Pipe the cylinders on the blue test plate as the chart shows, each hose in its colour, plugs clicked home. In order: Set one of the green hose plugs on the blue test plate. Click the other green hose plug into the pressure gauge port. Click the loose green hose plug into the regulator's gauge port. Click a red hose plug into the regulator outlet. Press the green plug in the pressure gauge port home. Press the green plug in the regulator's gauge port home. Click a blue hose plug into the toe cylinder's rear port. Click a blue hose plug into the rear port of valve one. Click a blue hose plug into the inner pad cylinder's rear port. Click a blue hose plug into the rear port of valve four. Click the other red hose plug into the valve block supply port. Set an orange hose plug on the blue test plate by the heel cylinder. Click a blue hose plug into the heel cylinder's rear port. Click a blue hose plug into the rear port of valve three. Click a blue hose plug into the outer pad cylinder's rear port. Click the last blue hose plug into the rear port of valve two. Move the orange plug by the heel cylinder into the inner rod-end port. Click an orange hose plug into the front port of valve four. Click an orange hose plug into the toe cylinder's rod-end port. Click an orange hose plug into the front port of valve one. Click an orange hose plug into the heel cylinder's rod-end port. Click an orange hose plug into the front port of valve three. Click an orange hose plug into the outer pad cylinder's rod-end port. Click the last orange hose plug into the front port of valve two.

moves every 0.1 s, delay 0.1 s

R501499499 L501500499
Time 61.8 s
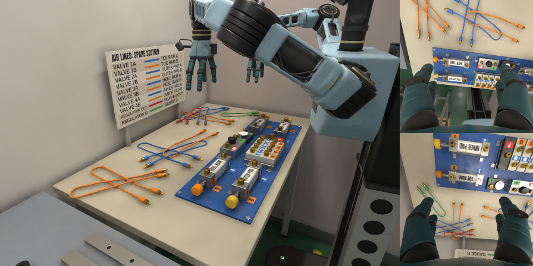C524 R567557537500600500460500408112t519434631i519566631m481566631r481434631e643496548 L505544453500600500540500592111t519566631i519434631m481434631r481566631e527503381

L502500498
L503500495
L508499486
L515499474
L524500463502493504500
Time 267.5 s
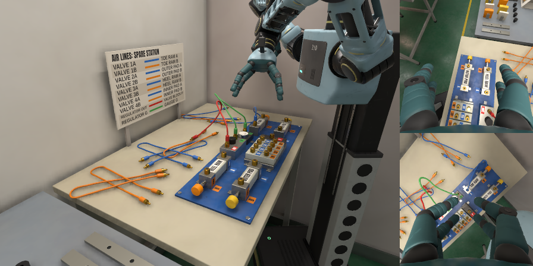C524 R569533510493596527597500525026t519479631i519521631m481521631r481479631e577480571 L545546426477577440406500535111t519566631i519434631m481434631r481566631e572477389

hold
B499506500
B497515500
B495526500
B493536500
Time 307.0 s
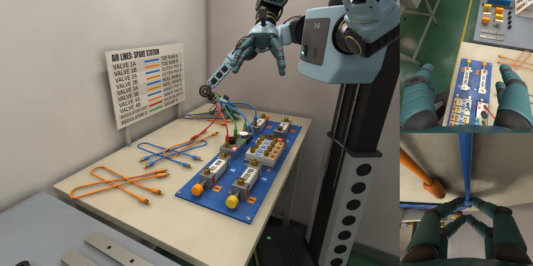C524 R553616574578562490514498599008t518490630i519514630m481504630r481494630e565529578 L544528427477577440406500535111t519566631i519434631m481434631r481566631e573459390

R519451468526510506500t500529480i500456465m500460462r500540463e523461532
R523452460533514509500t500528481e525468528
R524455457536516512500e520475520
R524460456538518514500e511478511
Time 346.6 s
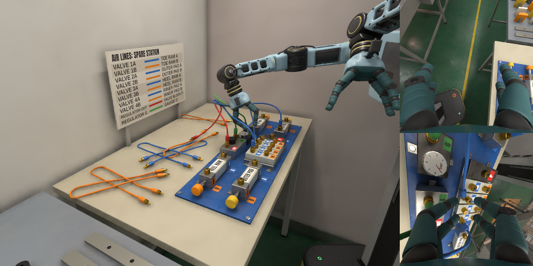C524 R553594482542586473586452482026t519478631i519521631m481521631r481479631e604535514 L601547393477577440406500535111t519566631i519434631m481434631r481566631e629478356

R501500500499501500500
hold
Rr500499501
hold
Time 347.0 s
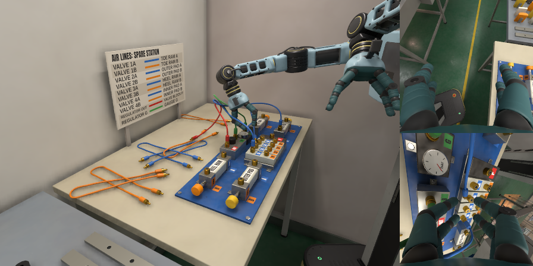C524 R552594482542586469585451481026t519478631i519521631m481521631r481479631e604536513 L601547392477577440406500535111t519566631i519434631m481434631r481566631e629478356

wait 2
R503499499
hold
Rr500500499
hold
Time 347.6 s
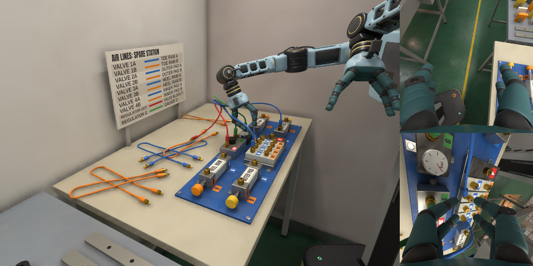C524 R552594482542586470585452481026t519478631i519521631m481521631r481478632e604536514 L601547392477577440406500535111t519566631i519434631m481434631r481566631e629478356

hold
R503501499
R505504498
R507510497501501500500
R509516495501502499500
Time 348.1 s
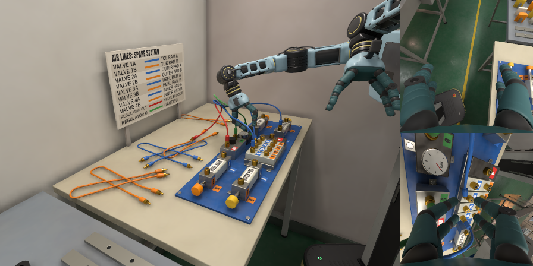C524 R553595481542586470585452481026t519478631i519521631m481521631r481479631e604536514 L601547392477577440406500535111t519566631i519434631m481434631r481566631e629478356

R511522493501502499500
R512524492501503499500
R511522493
R510517494501502500500
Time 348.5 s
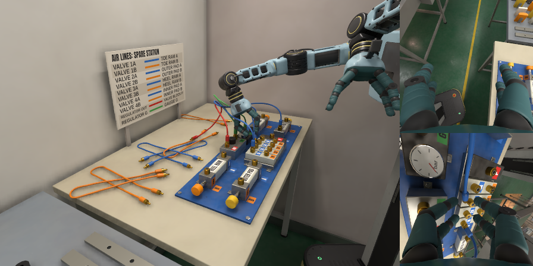C524 R555601479542586470585451479026t519478631i519521631m481521631r481479631e605539516 L601547393477577440406500535111t519566631i519434631m481434631r481566631e629478356

R508512496
R506507498
R503503499
hold
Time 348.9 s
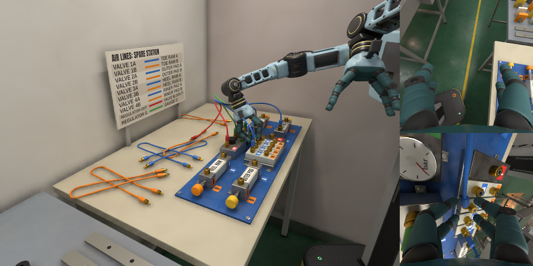C524 R558606478541586470584451477026t519478631i519521631m481521631r481479631e606541518 L601547392477577440406500535111t519566631i519434631m481434631r481566631e629478356

hold
hold
Rt500505500i500495500m500495500r500504500
R502500500501499500500
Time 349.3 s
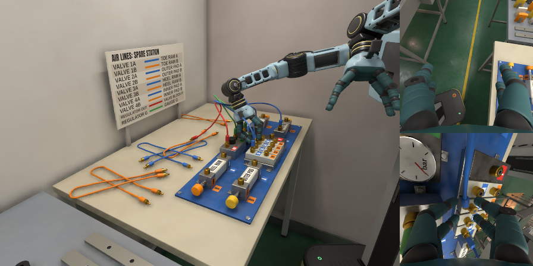C524 R558606478542586470584451477026t519478631i519521631m481521631r481479631e606541518 L601547393477577440406500535111t519566631i519434631m481434631r481566631e629478356

Rt500505500m500495500r500504500
Rt500505500i500494500m500495500r500504500
Rt500505500i500494499m500495500r500504500
Rt500505500i500493499m500495500r500504500
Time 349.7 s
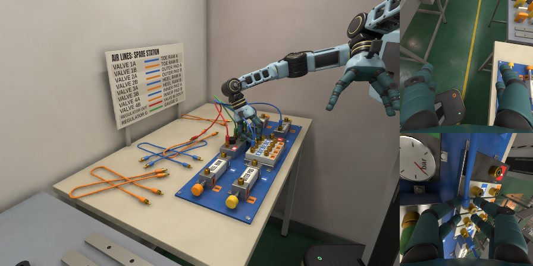C524 R558606478542586471584451477019t519484631i519519632m481515631r481483631e606541517 L601547392477577440406500535111t519566631i519434631m481434631r481566631e629478356

Rt500505500i500493499m500495500r500504500
Rt500505500m500495500r500504500
Rt500506500i500493499m500495500r500504500
Rt500500499i500497499m500495500r500504500
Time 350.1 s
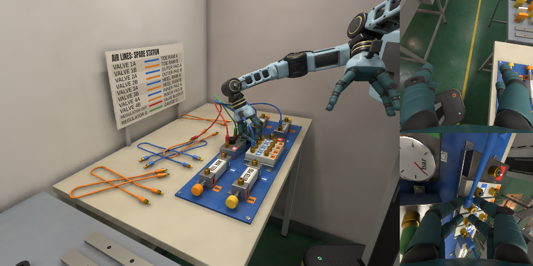C524 R558606478542586471584451477013t519490631i519519632m481510631r481487631e606541517 L601547392477577440406500535111t519566631i519434631m481434631r481566631e629478356

Rt500499499m500496500r500504500
R501500500r500504500
R501495500r500504500
R501489501t500513494i500478491m500482490r500517491
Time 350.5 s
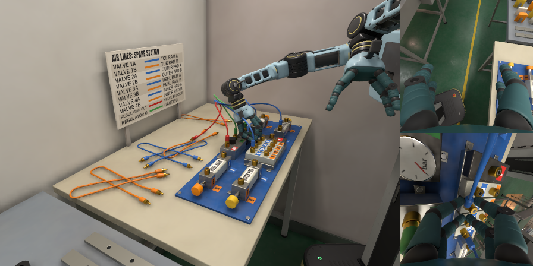C524 R558606478542586471584451477014t519489631i519520632m481506631r481491631e606541517 L601547392477577440406500535111t519566631i519434631m481434631r481566631e629478356

R501483501t500524486i500462478m500466475r500533477
R502481500t500529482i500458471m500461467r500537469
R502486500t500523487i500465479m500468476r500530478
Rt500516492i500473486m500476484r500523485
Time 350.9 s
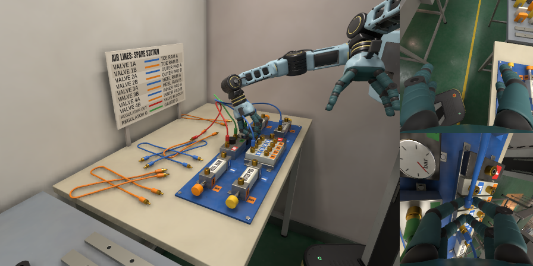C524 R558602478542586471584451477008t519491630i519516631m481503630r481494630e606539519 L601547393477577440406500535111t519566631i519434631m481434631r481566631e629478356

Rt500514493i500476488m500479486r500520488
hold
hold
R503498499502498500500
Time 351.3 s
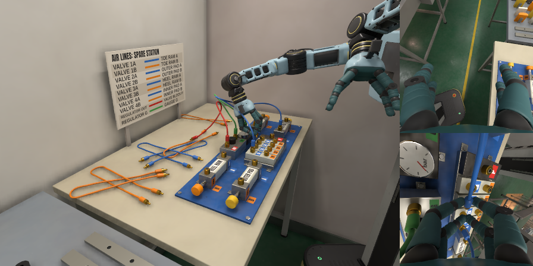C524 R558600478542586471584451477009t519491630i519516631m481504630r481493630e606539520 L601547392477577440406500535111t519566631i519434631m481434631r481566631e629478356

R504496499505495501500
R505494498511490503500
R506493497517485505500
R508491496523480507500
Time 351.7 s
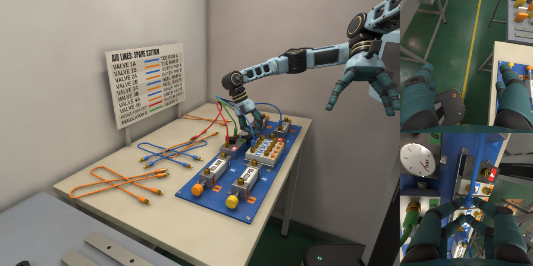C524 R558599478542588480586454480009t519491630i519516631m481504630r481494630e605537519 L601547393477577440406500535111t519566631i519434631m481434631r481566631e629478356

R510491496527476509500t500518491i500471485m500474483r500525484
R511492497528473511500t500521489i500467481m500470478r500529480
R512493498528471513500t500524486i500463476m500466473r500533475
R513494498527470515500t500526483i500459471m500463468r500536470
